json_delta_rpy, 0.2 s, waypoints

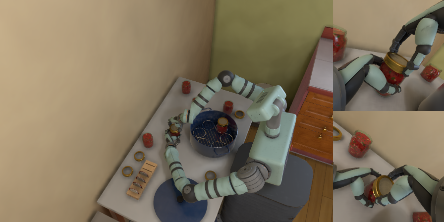R 586 -20 931, 0 0 -100, 96 -28 0, 58, tips 13 4 105, 18 74 106, 4 75 105. L 583 -23 882, -19 -93 -32, -98 20 0, 59, tips 12 -6 104, 18 -77 105, 4 -78 105. Base. Camera 105 938 2345, 32 -57 -76, -90 -44 -4

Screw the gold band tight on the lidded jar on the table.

{"right": {"position": {"x": -0.2, "y": 0.9, "z": 0.3}, "rotation": {"roll": -0.1, "pitch": 0.1, "yaw": -20.8}, "grip": 0.54, "thumb": {"thumb_x": 0.6, "thumb_y": 26.0, "thumb_z": -3.0}, "index": {"index_x": -1.1, "index_y": -14.4, "index_z": -0.4}, "middle": {"middle_x": 0.1, "middle_y": -9.2, "middle_z": -1.1}}, "left": {"position": {"x": -0.2, "y": 0.8, "z": -0.5}, "rotation": {"roll": 0.0, "pitch": -0.1, "yaw": 0.1}, "grip": 0.55, "thumb": {"thumb_x": 0.5, "thumb_y": -25.4, "thumb_z": -3.5}, "index": {"index_x": -0.7, "index_y": 18.6, "index_z": -0.8}, "middle": {"middle_x": 0.0, "middle_y": 9.1, "middle_z": -0.8}}, "base": {"forward": 0.0, "left": 0.2, "turn_left": 0.0}}
